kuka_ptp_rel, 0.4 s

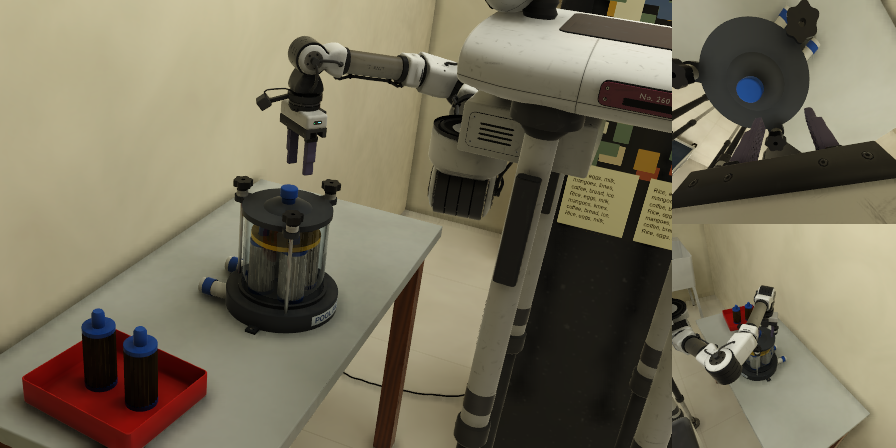R joints 81 101 -73 123 -72 98 -11, 604 -117 302, 0 -1 -100, 82 -57 1, 56. Torso joints 666. Base. Camera -6 1224 880, 32 -84 -43, -91 -40 9

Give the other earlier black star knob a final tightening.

PTP_REL {A1 9.67, A2 -0.65, A3 2.03, A4 5.78, A5 1.58, A6 -0.18, A7 -46.51}
SET_torso({t1 1.1})
